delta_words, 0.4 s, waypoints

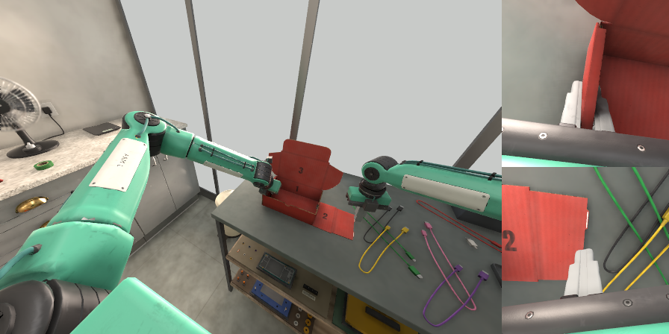R 389 494 397, 4 100 -3, 97 -5 -25, 0. L 91 529 578, 27 83 48, 87 0 -49, 9. Base. Camera 548, 0 56 83, 100 0 0

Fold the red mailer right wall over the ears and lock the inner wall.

R right 14 down 40 near 6 cw 8 tipright 1 L down 5 away 2 tipaway 1 tipright 1 close 9 B500500500
